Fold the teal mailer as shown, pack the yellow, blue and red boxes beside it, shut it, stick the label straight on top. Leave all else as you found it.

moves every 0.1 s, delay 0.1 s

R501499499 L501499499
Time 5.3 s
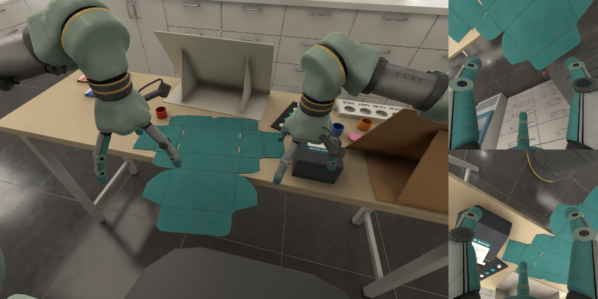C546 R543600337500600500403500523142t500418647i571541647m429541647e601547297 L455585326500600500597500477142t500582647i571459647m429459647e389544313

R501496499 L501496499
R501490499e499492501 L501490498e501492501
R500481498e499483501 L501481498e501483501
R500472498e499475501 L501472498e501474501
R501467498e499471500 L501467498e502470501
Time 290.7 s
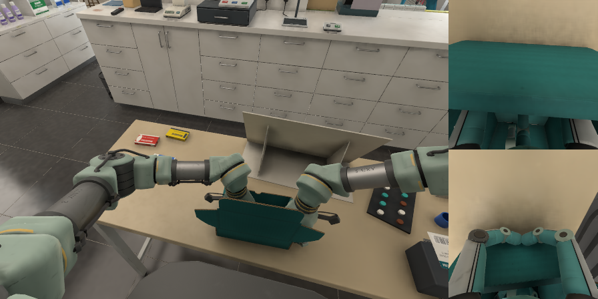C546 R549666320491599491434487426006t500490629i507501628m486509631e601563297 L514668332516598492464513592000t500508628i506495629m493496630e437599323

Rt500508496i489496493m516491489
Rt500507497i490497494m514492491
Rt500505498i493498496m512493493
Rt500501500i497500499m508495496
Rt500500501i498501500m506496497
Rt500499501i499502501m505497498
Ri500502500m505497497
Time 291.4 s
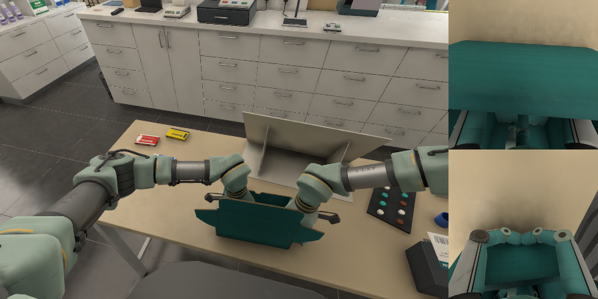C546 R549666320491599491434487426007t500490630i507502629m485509632e601563297 L514669332516598492464513592000t500508628i506495629m493496630e437599323

R501500499i500502500m504497497
Rt500499501i500503501m504498498
Ri501503502m503498499
R501499499501500505500i500502501m503498498
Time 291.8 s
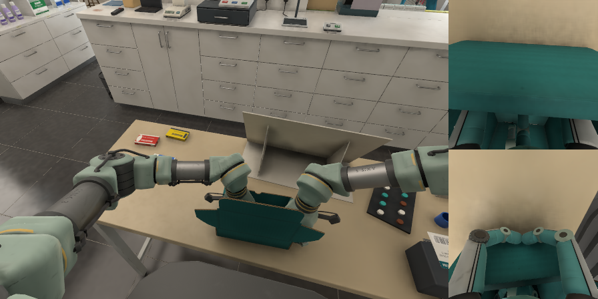C546 R549666320491599491435487425009t500489631i508503629m485509632e601563297 L514668332516598492464513592000t500508628i506495629m493496630e437599323

R500499499502500510500
R500499498503501513500
R500498498503501514500
R499498498503501515500i500502501m503498499
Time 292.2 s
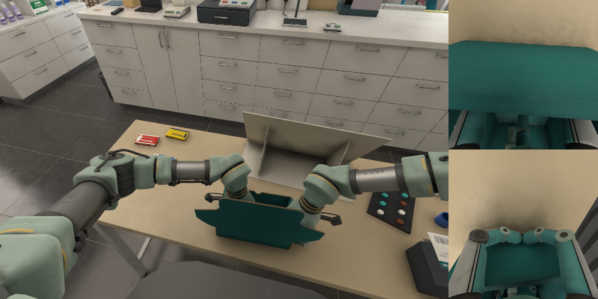C546 R549666320480598493436482425010t500488631i508503630m485509632e608566292 L514668332516598492464513592000t500508628i506495629m493496630e437599323

R499497498503501515500m503498498
R499497498503500515500
R499497498503500514500m504498497
R499497499502500510500i499501500m505498497
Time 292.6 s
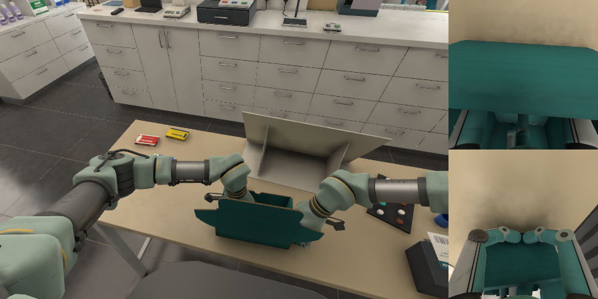C546 R549666319463593497439473425012t500487632i509504631m483509634e616571284 L514668332516598492464513592000t500508628i506495629m493496630e436599323

Rt500502498i498500499m506497496
Rt500503498m507497495
hold
Ri497500498
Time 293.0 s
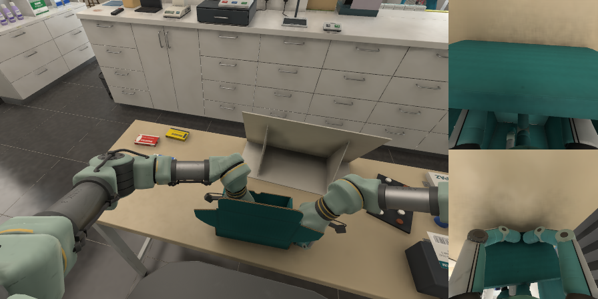C546 R548666319457590498441470425012t500486632i509503630m483509634e617572282 L514668332516598492464513592000t500508628i506495629m493496630e436599323

Rm508497495
Rt500502499i499501499m507497496
Rt500499500i503503501m505498497
Rt500498500i505505502m503499498
Rt500498501i505505503
Rt500498501i504503502m504499498
Ri502501501
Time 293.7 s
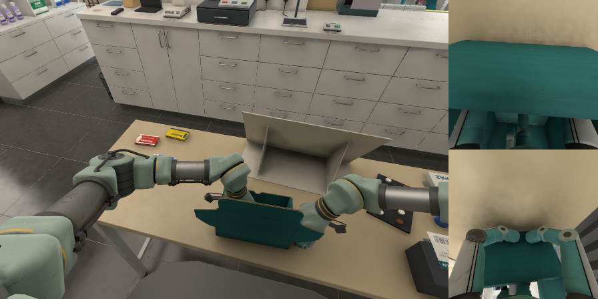C546 R548665319457590498441470425017t500484632i513508632m483509634e617572282 L514669332516598492464513592000t500508628i506495629m493496630e436599323

Rm505499497
Rm505499497
Rm506498497
Rm506498496 L499504497t500500501i498502499m504502497
Rm506498496 L499493497t500495499i492506495m510506493
Rt500499501 L499479497t500491495i486509489m515509487
Rm507498496 L499463498t500489494i485509487m516509486
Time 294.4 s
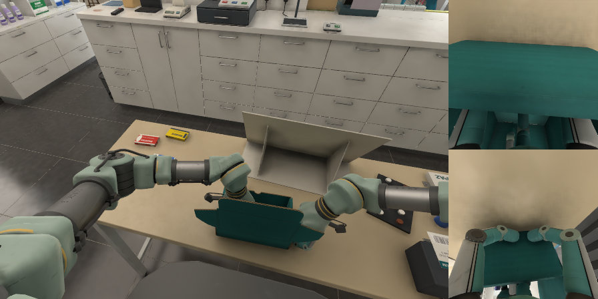C546 R548665319457590498441470425018t500484632i515508633m484509634e617572282 L514668331516598491464514592000t500507629i506496630m494497630e436598324

Ri499500500m507497495 L500453499t500489492i485509486m517509485
L499451498t500500503i500500502m501500502
Rt500500501i498501500 L502454499t500498503i498501502m502501502
L517466502497501502500i498502502
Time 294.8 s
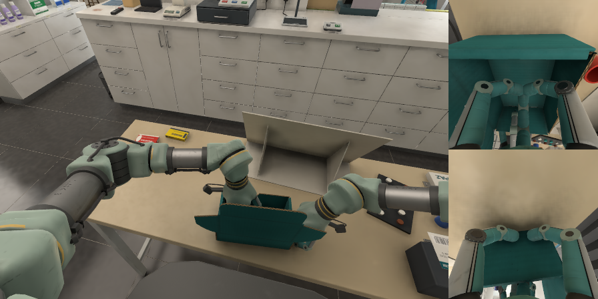C546 R548665319457590498441470425018t500483633i515507633m485509633e617572282 L514652331516598491464514592000t500507631i506496632m494496632e435589327

Rm507497495 L535479506495502505500t500498498i496503497m505503496
Rm507496495 L548489508493503507500t500495496i492505494m509505493
L543493507494503506500t500497498i496503497m506503496
Ri497502499 L526496504m505503497
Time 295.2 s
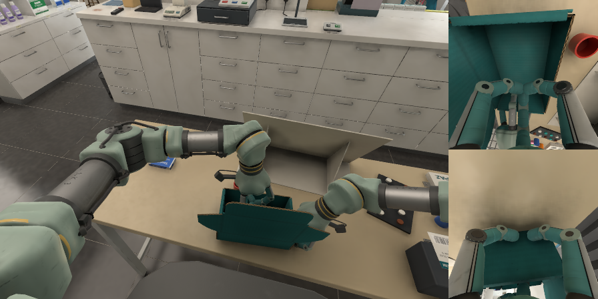C546 R548665319457590498441470425018t500483633i515507633m486509633e617572282 L526645333510598485465518592000t500507632i506496633m494497633e453583330

hold
hold
hold
Rt500501500i496502500 L498499499500500500500
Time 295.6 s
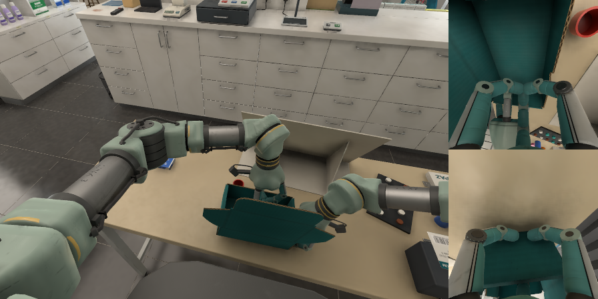C546 R548665319457590498441470425017t500483633i515508633m486508632e617572282 L530644334508598483466519592000t500507633i506496633m494496634e456582330

Ri496502499 L501499499t500498498
R498498499t500501499 L505499499499500501500
R497498498 L515498502497500502500
L530496505495502504500m504502497
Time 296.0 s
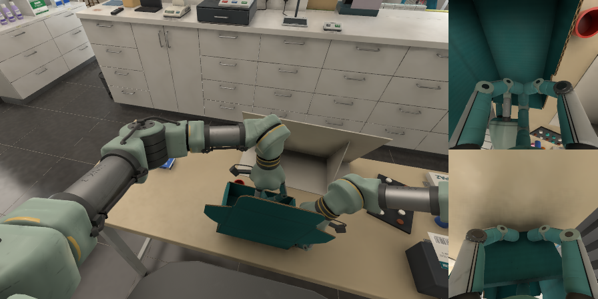C546 R548665319457590498441470425017t500484633i514508633m486508632e617572282 L531645334507598482466519592000t500508633i506496633m494497634e459582330

Rm506496496 L541494507494503505500
L544493507494503506500i497502497
L540494506495502505500
Ri496502498 L526495503497501503500
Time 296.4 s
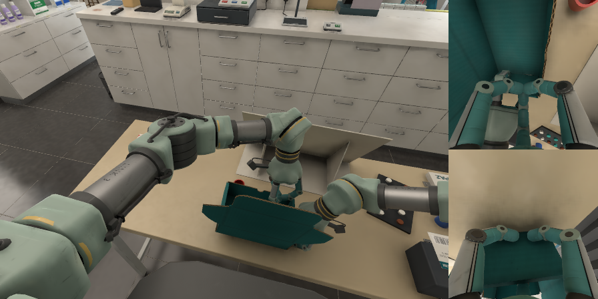C546 R547665319457590498441470425017t500483633i514508633m486508632e617572282 L545643337500597474467525591000t500508632i506496633m494497634e482576325

hold
Lt500498499
hold
Rm506497496
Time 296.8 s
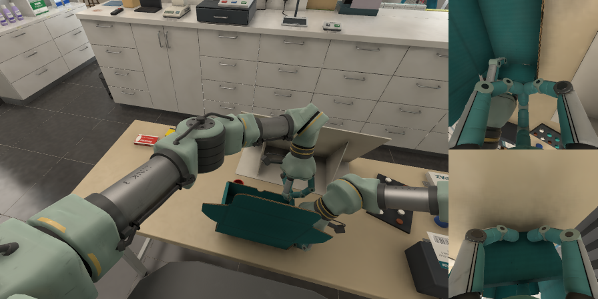C546 R547665319457590498441470425017t500483633i514508632m486508632e616572282 L549642338498596472468526591000t500508632i507496633m494497634e486575324

Rt500502499
R500499499500501500500
L500498498
L499498498
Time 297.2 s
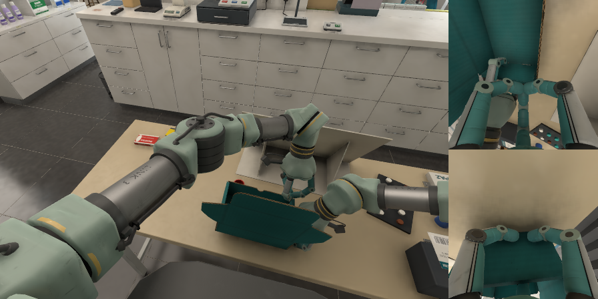C546 R547665319457590498441470425017t500484633i514509632m486508632e616572282 L549643337498596472467526591000t500508632i507496633m494497634e487575323

hold
Ri497501499 L498499498
hold
hold
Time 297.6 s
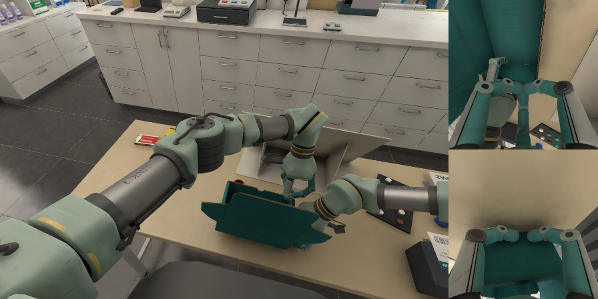C546 R547665319457590498441470425017t500484633i514509633m486508632e616572282 L550642337498596472467526591000t500508632i507496633m494497634e487575323

hold
L501503497501500500500
L503507495
Ri497500499m507496497 L504510494502500500500m504501497
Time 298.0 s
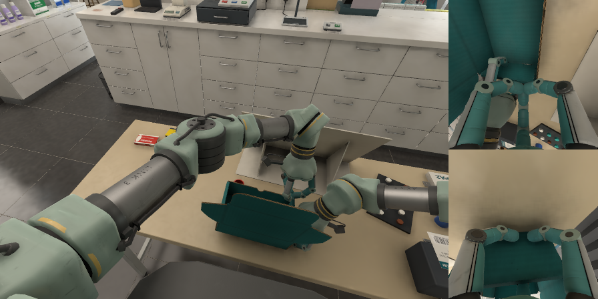C546 R547665319457590498441470425017t500484633i514509633m486508632e616572282 L550644337498596473468525591000t500508632i507496633m494497634e488576323

L504510494502500500500
L503510495
L502509496502500500500
Rm507496495 L500509497
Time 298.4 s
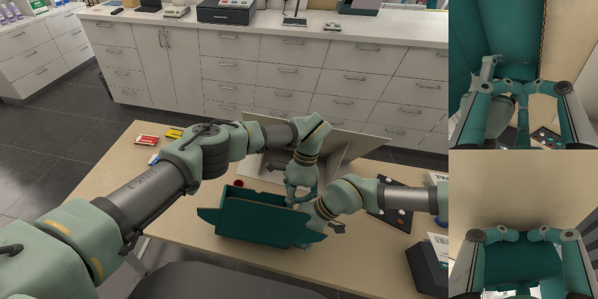C546 R547665319457590498441470425017t500483633i514508633m485509634e616572282 L552648336498597475467523592000t500508632i507496633m494496633e490578321

L499507498
Rt500503498 L498506498m503502497
L498504498i497503498
Rm507496494 L497504498t500494495i491506492m510506491
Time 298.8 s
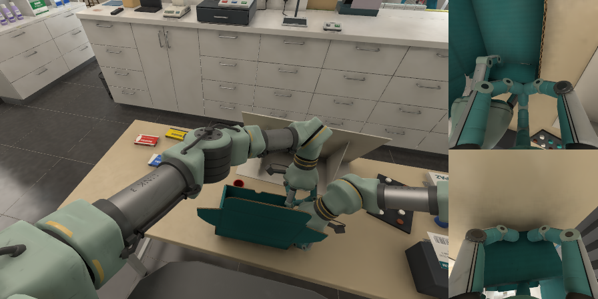C546 R547665319457590498441470425017t500484633i514508633m485508634e616572282 L553650336498597476468522592000t500507632i506496633m493496633e490579320

L496505498t500489492i484510485m517509484
R499498499m508496494 L495506498t500487489i482512481m519511480
L495507497t500488490i483511483m518511482
Rm508496494 L495508497
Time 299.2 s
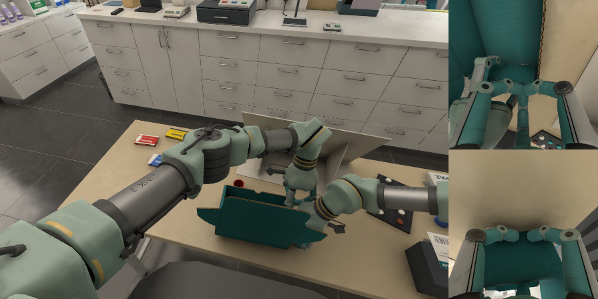C546 R547665319457590498441470425017t500484633i514508633m485508633e616572282 L552651336498597477468522592000t500506630i506497631m494496631e490580321

L495509497t500489491
Rm508496493 L495509497i484510484m517511483
Lt500490491
Ri496501499 Li484509484m516510483
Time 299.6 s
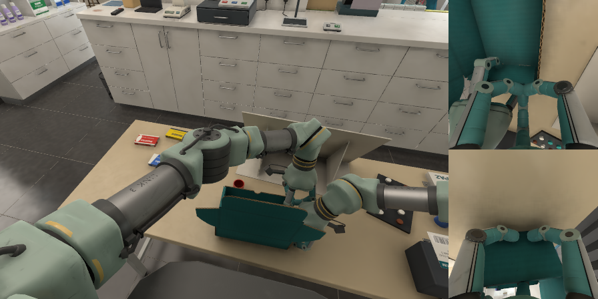C546 R548665319457590498440470425017t500484632i514508632m485509633e616572283 L552651336498597477468521592000t500506630i506497631m494496631e490580321

Rm509495493 Lt500490491
Lt500490491
Rm509495492 Lt500491492i485508485m515510484
Rm510495492 Lt500491492
Lt500493493i487507487m513509486
Rt500502499 Lt500496497i491504493m508507492
Lt500501500i496501498m503504497
Rm510495491 Lt500504503i501497502m498501502
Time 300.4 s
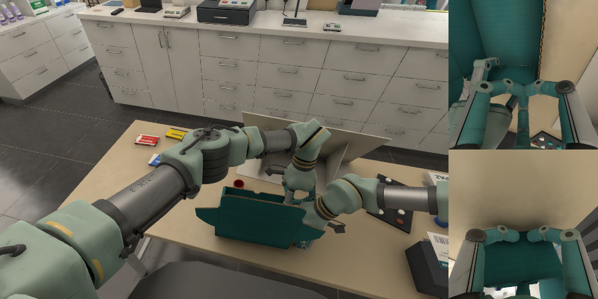C546 R547665319457590498441470425017t500484632i514508632m485508633e616572283 L552651336498597477468521592000t500507628i506496629m494497629e490580321

Rm511495491 Lt500499500i495501497m504505497
Rt500502500 Lt500494496i489506490m511509489
Lt500491494i485508486m515511485
Li486508486m514510485
Rm511495491 Lt500492494i487507487m514510486
Ri497501500m511495490
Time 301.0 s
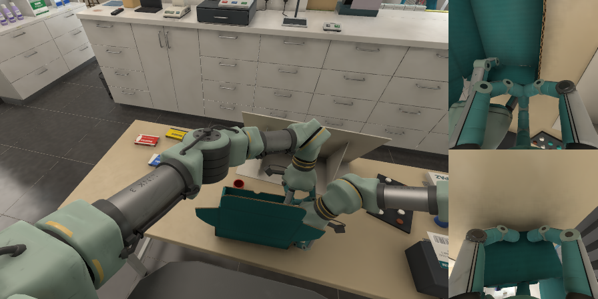C546 R548665319457590498440470425017t500484632i514508633m485509633e616572283 L552651336498597477468521592000t500507627i505496628m493497628e490580321

Rm512495490 Li487507488m513510487
hold
Lt500493494i487506488
Rt500501500
Rm512494489
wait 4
Rm513494488
hold
hold
Rt500500501i497502499
hold
Rm513493488
hold
Ri497502500
hold
Rm514493487
hold
hold
Rt500499501
Li487505489
hold
hold
Rm515493486
hold
hold
hold
Ri497503500
hold
hold
Rt500499502
hold
Ri497503501
Rm516493486
hold
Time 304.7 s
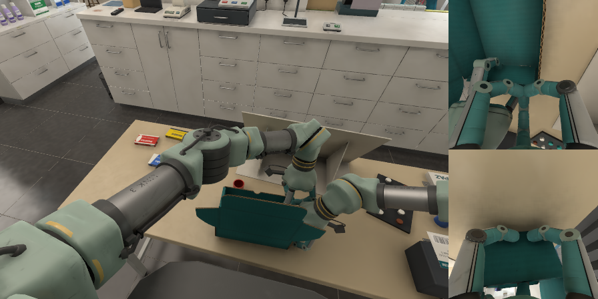C546 R547665319457590498440470425017t500484632i514508632m485508633e616572283 L552651336498597477468521592000t500507627i505496628m493497628e490580321

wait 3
Ri497504500m516492485
L496507498
L496509497
L496510497
Lm513510488
hold
hold
Rm517492485 L496509497
L496507498
L496504498
Rm517492484 L496502498
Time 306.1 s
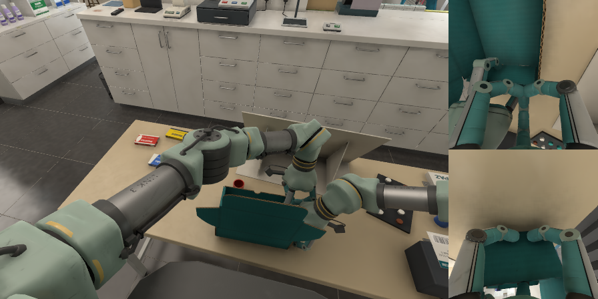C546 R547665319457590498440470425017t500484632i514508632m485508633e616572283 L552651336498597477468521592000t500507627i505496628m493497628e490580321

Ri497505501 L496501498
hold
Rt500498502 L496501499499500499500t500495497i490502493m509508492
Rm517491484 Lt500499501i495500498m504506497
